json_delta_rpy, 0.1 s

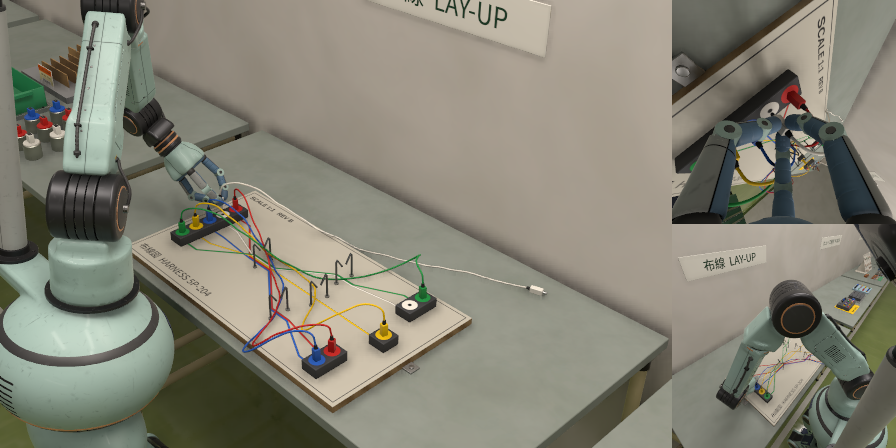R 367 173 61, 36 -55 -75, 39 -64 66, 8, tips 0 -12 144, 10 4 146, -12 5 146. Base. Camera -599 -1260 1044, 58 63 -52, 73 -68 -1

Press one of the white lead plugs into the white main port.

{"arm": {"position": {"x": -0.2, "y": -1.0, "z": -2.2}, "rotation": {"roll": -0.1, "pitch": -0.2, "yaw": 0.2}, "grip": 0.00}}
